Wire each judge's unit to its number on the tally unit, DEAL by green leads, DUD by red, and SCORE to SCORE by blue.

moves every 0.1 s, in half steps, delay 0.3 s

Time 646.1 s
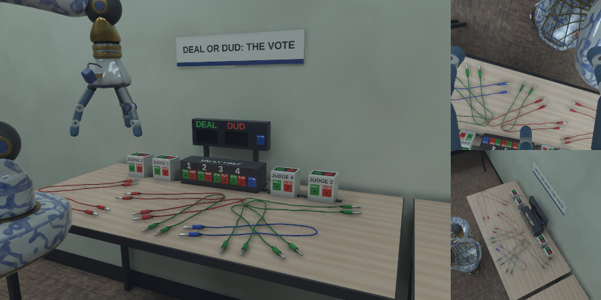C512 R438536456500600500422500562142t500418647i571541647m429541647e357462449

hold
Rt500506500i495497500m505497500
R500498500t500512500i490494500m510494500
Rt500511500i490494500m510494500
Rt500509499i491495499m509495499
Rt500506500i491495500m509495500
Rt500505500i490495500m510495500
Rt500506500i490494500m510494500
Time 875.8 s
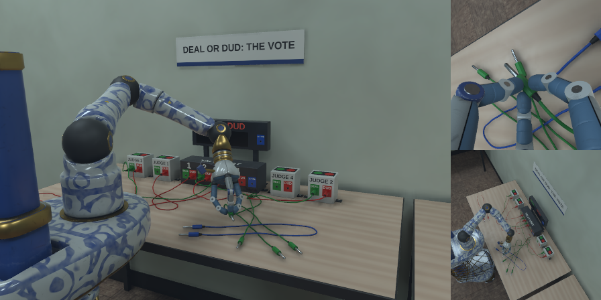C512 R503607511518582446473557578010t500488644i513505644m488504644e419517545

R530500557491428487500i487498493
R530502557483434473500
R527504557478444457500t500500501
R529504556480452450500
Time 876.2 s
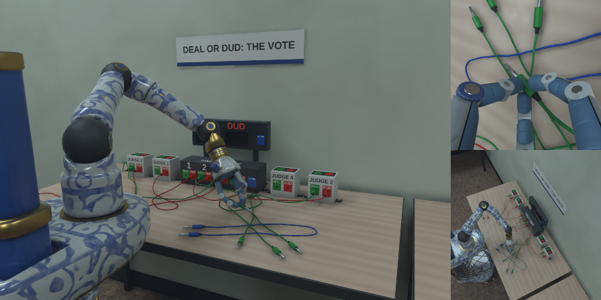C512 R511606524544583465434556551010t500488643i513505644m488505644e415509542

R530502554491444462500
R534502549497430485500
R537504547499424503500i486498493
R536502553501422512500
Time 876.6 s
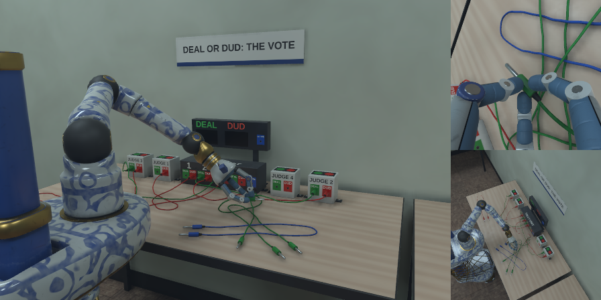C512 R518606537577561480441579514010t500488644i513505644m488505644e402524546

R537500557500422514500e668402437
R539500556497422517500
R542500561494422516500
R545502561491426516500t500499500m514499494
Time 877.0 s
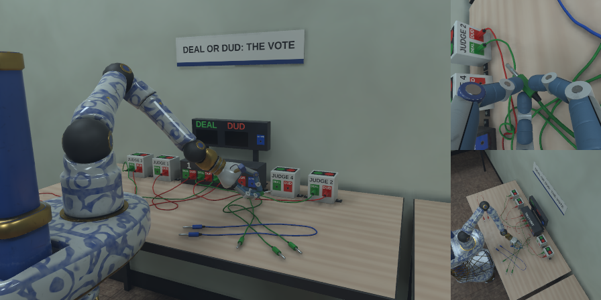C512 R526607550575562523441578480010t500488644i512505644m488505644e431504538

R545510561489430512500
R544522557490438510500
R537534550493460507500m514499493
R527538540
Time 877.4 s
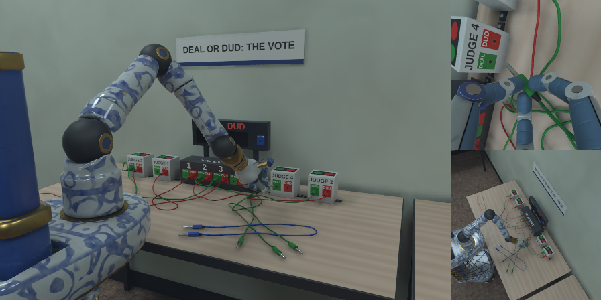C512 R533608565546571553454570445010t500488644i512505644m488505644e459499523

R516524523499496503500
hold
R502500499
Ri485498492
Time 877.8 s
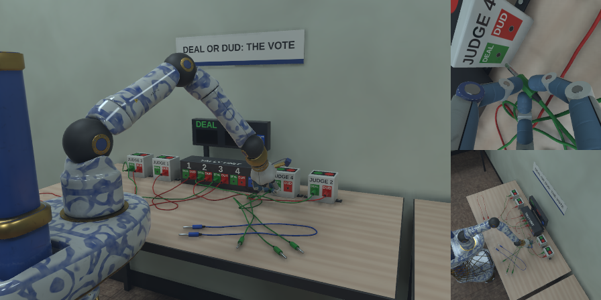C512 R539614575529575559467566432010t500487644i512505644m488505644e468506522

hold
Rt500499500
R501500504501502494500i486499493m513499494
R500500514500502486500
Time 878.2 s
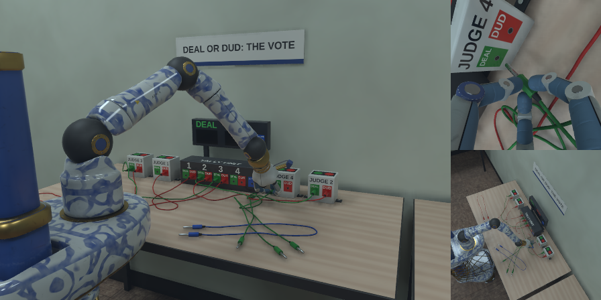C512 R540615576529576559467565432010t500487644i512505644m488505644e469508522

R499498520498502482500t500505498i491497496m509497496
R502500518493502483500
R506500515494502487500t500504498
R506500515497500492500t500501499i489497495m510497495
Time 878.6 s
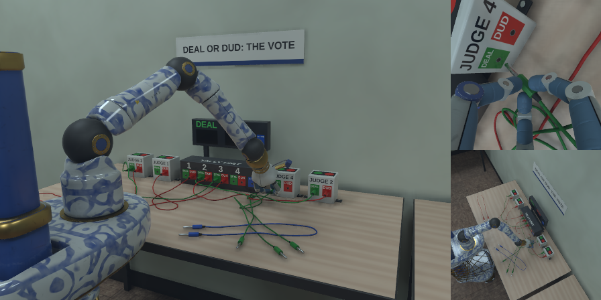C512 R540615578534574559470567432011t500487644i512505644m488505644e466508525

R506498515m511497495
R506498513
R503498508
Rm511498495
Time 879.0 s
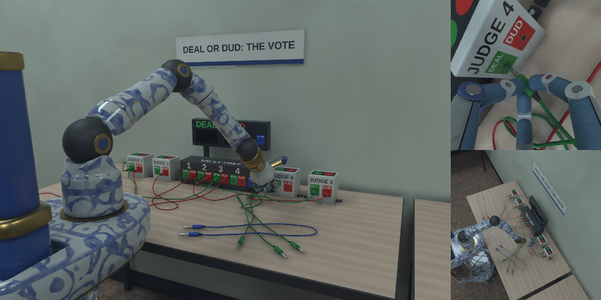C512 R541615581540573556475567430009t500490643i513505644m488504644e464510528

hold
Ri488498494
hold
R501500502503500508500t500505498i483495490m517495490
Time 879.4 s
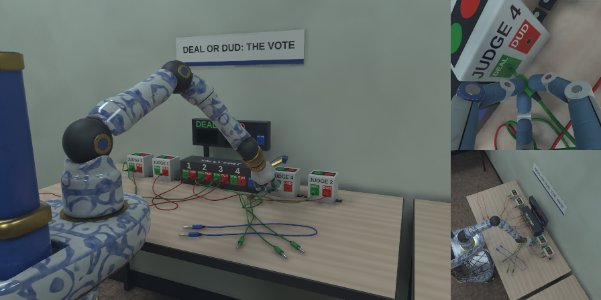C512 R542615582540573556475567430009t500489643i513505644m488504644e464510528

R506500501509500520500t500506497i481494489m518494489
R510500500516500530500i481494489m519494489
R509500503518500534500t500504498
hold
R502500506497500492500i480494488
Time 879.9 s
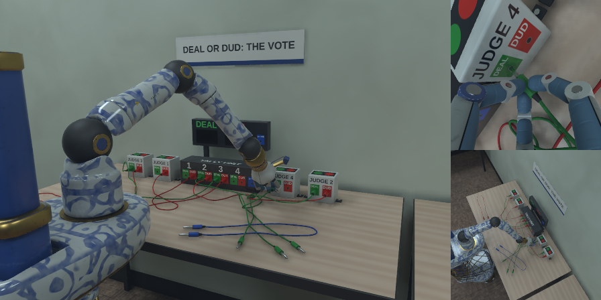C512 R542615583533574559469568433007t500491642i512505644m489504644e470511523

R500500510487500475500t500502499m519494488
R498500511483500468500
R500502510
R506500508505500507500e520502484
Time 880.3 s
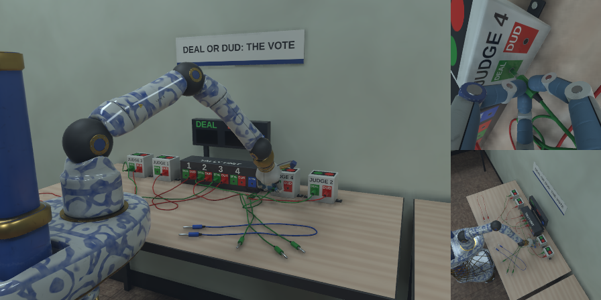C512 R543615583529573562465568436006t500492641i512505644m489505644e471511522

R508500504510500518500t500501500e537504469
R506500501505500511500i479494488m520495489
hold
R501500502501500502500
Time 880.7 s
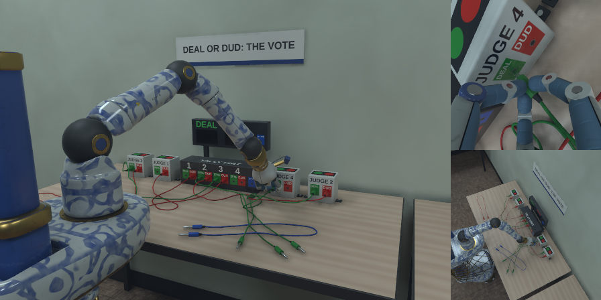C512 R543615584533573559469568434006t500492641i512505644m489504644e472511521

hold
Rm521496488
Ri489497495m511497495
R500500500t500500499i499500500m500499500
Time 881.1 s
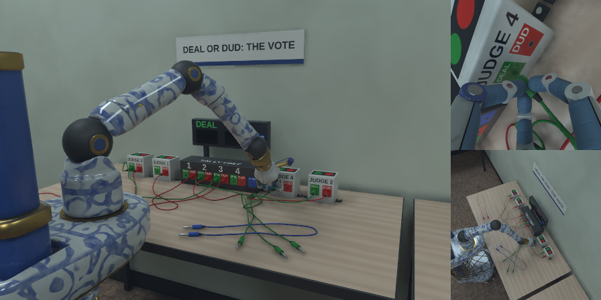C512 R543615584531573560467568435006t500492642i512505644m489504644e473511521

Rt500499500i501500500m499500500
R499500498t500498500i501501499m499501499
R495504493508500497500t500497501i501501500m499502500
R492508488520498491500i501501500m499501500
R491508484530498484500m499501500
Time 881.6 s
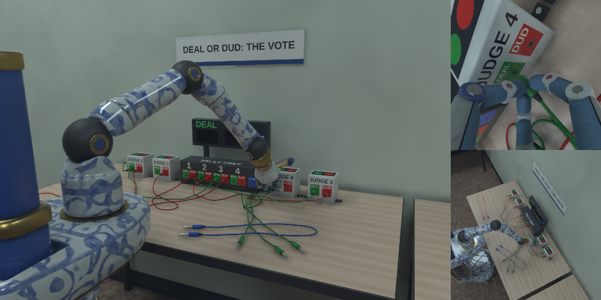C512 R543615584531573560467568435009t500491642i514506645m487505644e473510521

R492508481534500482500
R491510480534500482500i499501499
R491510480534500482500
R492510481535500483500t500494504i501502502m499503502
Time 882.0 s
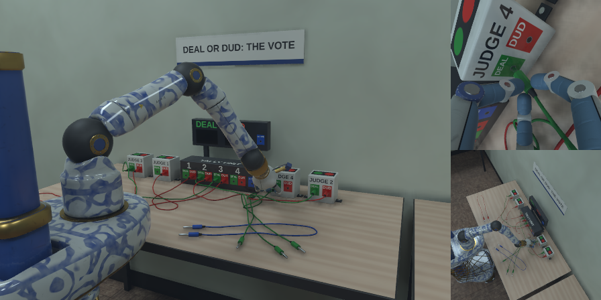C512 R541616582537557573474582449013t500489642i515507645m486506644e474513521

R494510485536500482500t500498502i496499499m504500499e518564509
R495508489529498485500t500500501i494498498m505499498e506556515
Rt500498501i500501501m499501501e501530509
Rt500496502i504502503m496502503
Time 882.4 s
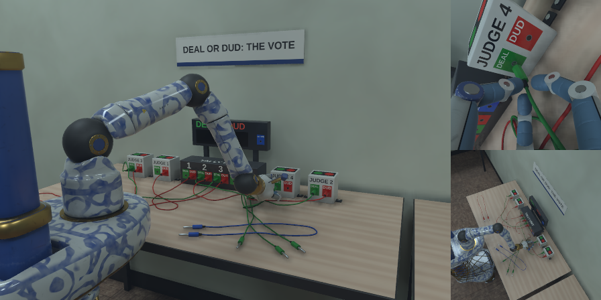C512 R540617578543532584485595471016t500486645i515508645m486507645e478523522

Rm496503503
Rt500503501i498499502m501500502
Ri496498500m503499500
Rt500505500i495497500m504498500
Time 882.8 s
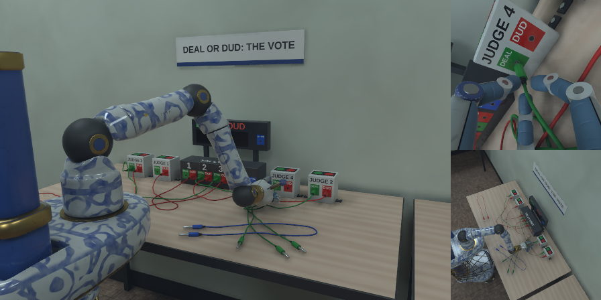C512 R540617577543526586489597477018t500483646i515508646m485508646e478527523

Rt500504500i495497500m505498500
Ri497498500m504498500
Rt500508496i490494494m510495495
Rt500501500i499500500m502499500
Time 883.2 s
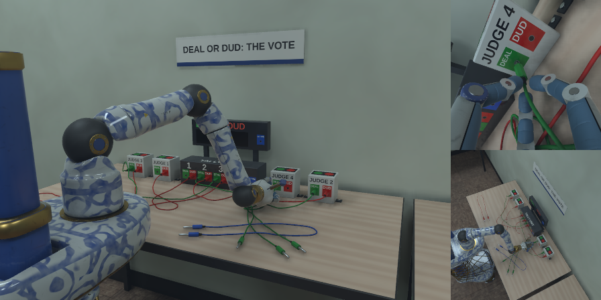C512 R540617577543526586489597477009t500488647i511506647m488507647e478527523

hold
R501498504
R507498517t500501500m499500501
R509498523
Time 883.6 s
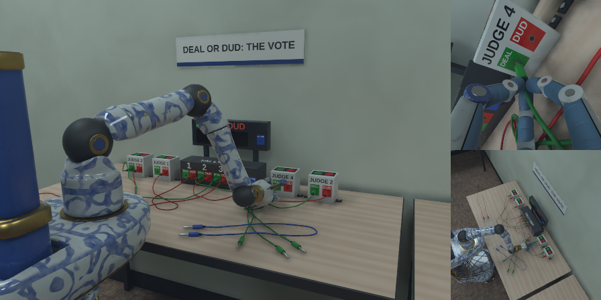C512 R540617577543526586489597477004t500490647i508505647m492505646e478527523

R509496523
R510496525i499498499
R510500529t500497502m501499499
R510502529t500495503i498496498
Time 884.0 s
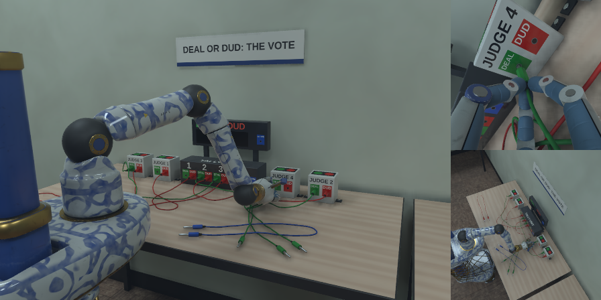C512 R541617580543526586489597477004t500492646i510507648m491505647e478528524

R509502528i498495498
Rt500493504i498494498m502497499
Rt500492505i498493498
Rt500492505m502496499
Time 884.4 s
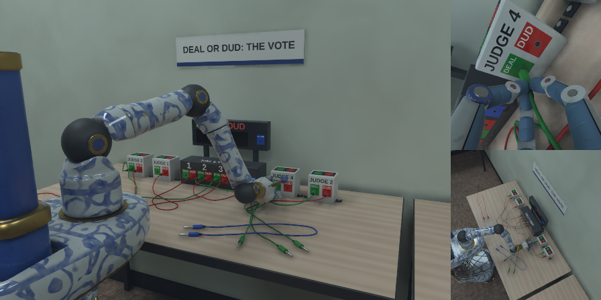C512 R541616581543526586489597477004t500495644i510508647m491507647e477528524

Rt500492505i496494498
Rt500491505
R504502512i495495497
R502500506t500490504i494495497m503498498
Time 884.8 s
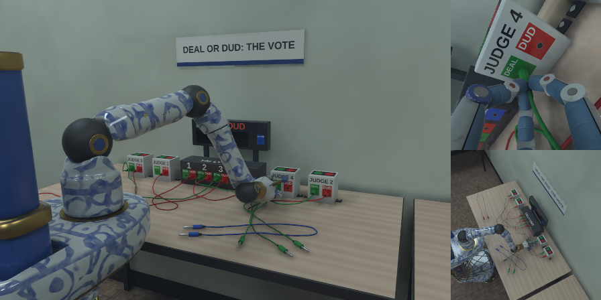C512 R542616583543526586489597477004t500493645i511506647m491505647e477528524

R499498498t500488504i495496497m501499498
R498498497t500483502i501500497m496503498
R497498495t500491498i505504497m491507499
Rt500498497i506505498m490507500
R499500498i506506500m493505502
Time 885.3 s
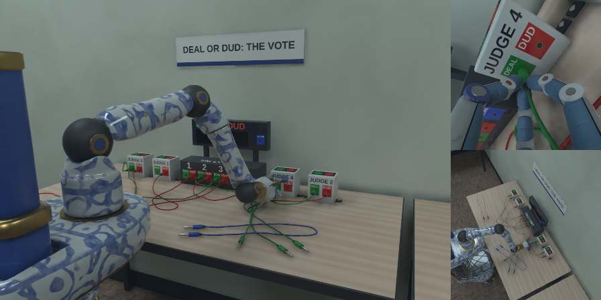C512 R542616583543526586489597477010t500483650i511504647m491503646e477528524

R496502491t500503499i504504502m497502502
R491506484
R494506487m501500500
R498502494
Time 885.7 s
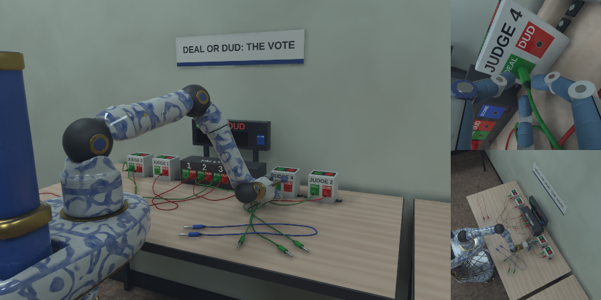C512 R542616582543526587489597477025t500478647i517509645m482510646e477528524

hold
hold
hold
R499502498t500501500m501500500
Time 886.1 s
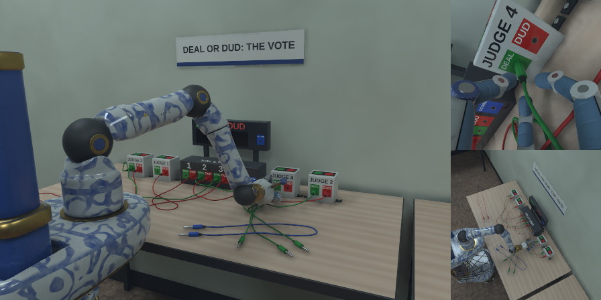C512 R541617580543526586489597477026t500479647i518510646m482510647e477528524

R499502496t500508497i491495496m510494496
R499502496t500502500i499499500m502499500
Rt500504501i497499501m503498501
Ri499500502m501500502
Rt500504501m503498501
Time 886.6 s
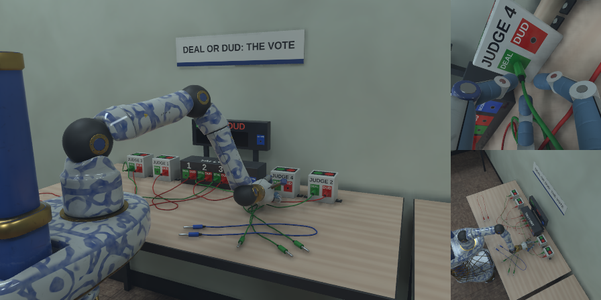C512 R540617579543526586489597477015t500484645i514508644m487507645e477528524

Rt500506500i496498500m505497500
Ri496497500
Ri496497500
R501500502t500512493i487492492m514492491
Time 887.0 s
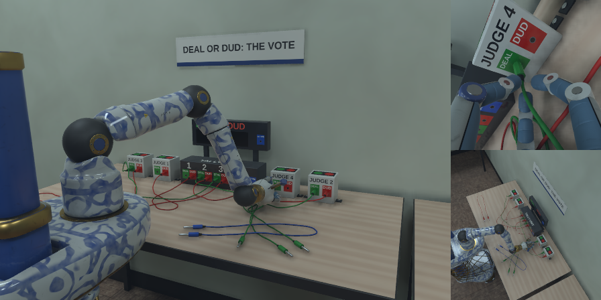C512 R540617579543526586489597477012t500487647i513508647m488506647e478528524

R503498508t500502499i498499500m501500500
R504496517
R505496518
R506498520m498501501
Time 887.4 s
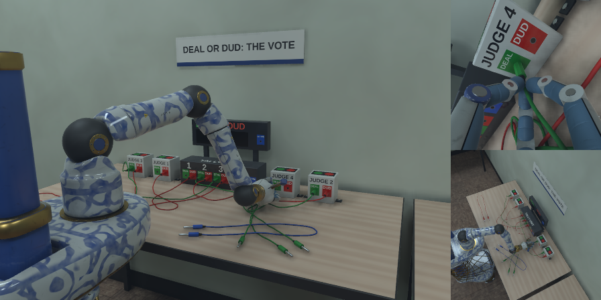C512 R541617580543526586489597477002t500490646i508504645m493504645e477528524

R504498517m499500500
R505498514
R504500512
Rm501499500
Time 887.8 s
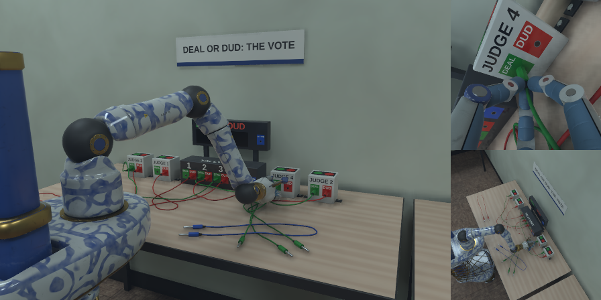C512 R542617582543526586489597477005t500491646i510506647m491505647e477528524

Rt500497502i498497499
hold
R502502511t500496502m501499499
R505500514t500496503i497496499
R505500518t500495503i497496498
R508500522i496496498
R509500523t500493504i496495498m502498499
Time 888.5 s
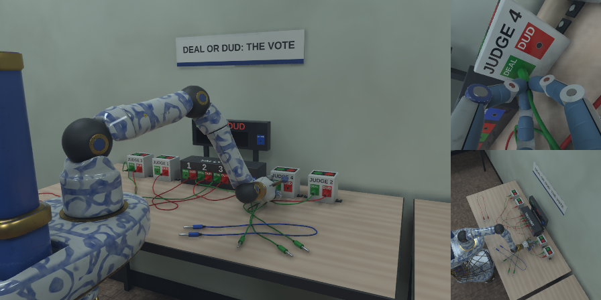C512 R542616583543526586489597477004t500493645i510507648m491505647e477528525

R509500523
Rt500491505i496494497
Rt500490505i496493497
Ri496492497m502497499
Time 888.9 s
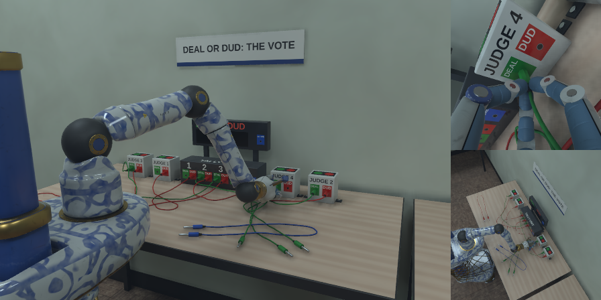C512 R543616583543526586488597477004t500494644i510508648m491506647e477528525

Rt500489506
R509500528t500489506i495492497
R512500531t500489506i495492497
R513500533t500488506i495491497m503497499
Rt500500499
Rt500506497
Rt500508496
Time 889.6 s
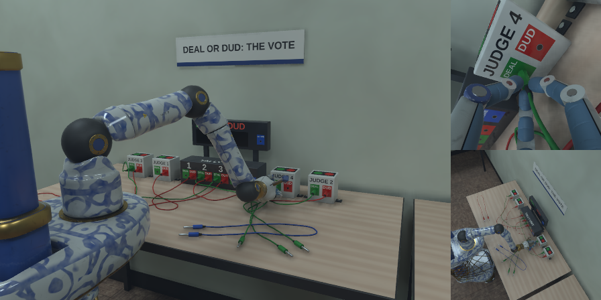C512 R543617584543527586488596476009t500483650i509505646m490504646e477529525

R507494527m505499501
R503496515502500499500t500505498i496492499
R501500502500500500500i498496499m502500499
R501502497t500501500i499499499m500500499
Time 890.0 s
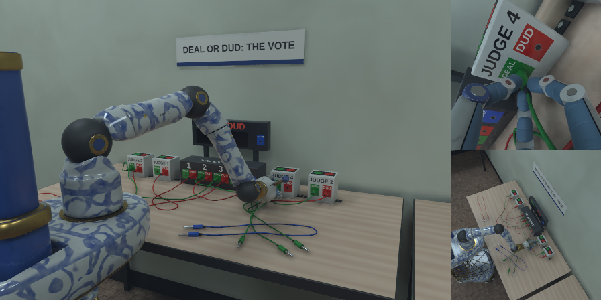C512 R543617583543527586488596476007t500487648i509506646m490504646e477528525

R498502497t500501500i498500499m500500499
R498502497t500499500i499501499m499500500
R499504498t500499500i500501499m499501500
R503504508t500498499i501501499m498501500
